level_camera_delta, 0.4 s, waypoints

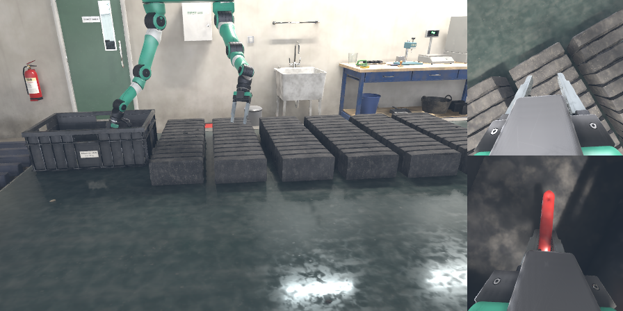R -747 645 1823, -37 91 -17, -42 0 91, 22. L 15 431 1527, -17 88 -45, -94 0 35, 52. Base. Camera 702, -1 37 93, 100 2 0

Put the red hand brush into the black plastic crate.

R500500500500500500539 L500500500
